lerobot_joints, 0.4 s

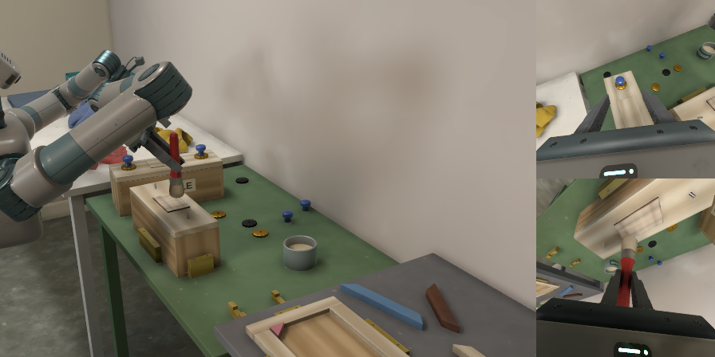R joints 128 26 -98 139 -95 96 -34, 496 -127 280, 64 -19 -75, 51 83 23, 22. L joints 82 60 -49 129 77 -91 -130, 588 279 285, 63 -20 -75, -25 -97 4, 75. Torso joints 569. Base. Camera 1 -1757 912, 39 84 -37, 90 -43 -2
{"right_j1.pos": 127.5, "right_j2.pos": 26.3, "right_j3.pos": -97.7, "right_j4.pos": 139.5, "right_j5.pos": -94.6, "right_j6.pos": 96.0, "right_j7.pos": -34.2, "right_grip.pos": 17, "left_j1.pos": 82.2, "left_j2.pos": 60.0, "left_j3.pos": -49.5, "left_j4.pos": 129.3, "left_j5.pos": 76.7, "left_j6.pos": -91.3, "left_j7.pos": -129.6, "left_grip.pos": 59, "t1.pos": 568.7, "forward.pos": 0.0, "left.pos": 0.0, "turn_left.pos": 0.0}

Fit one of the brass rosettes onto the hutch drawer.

{"right_j1.pos": 125.1, "right_j2.pos": 32.3, "right_j3.pos": -98.3, "right_j4.pos": 140.1, "right_j5.pos": -99.3, "right_j6.pos": 95.3, "right_j7.pos": -19.0, "right_grip.pos": 0, "left_j1.pos": 82.5, "left_j2.pos": 54.0, "left_j3.pos": -52.7, "left_j4.pos": 129.5, "left_j5.pos": 72.0, "left_j6.pos": -95.5, "left_j7.pos": -120.7, "left_grip.pos": 59, "t1.pos": 569.6, "forward.pos": 0.1, "left.pos": 0.0, "turn_left.pos": 0.0}
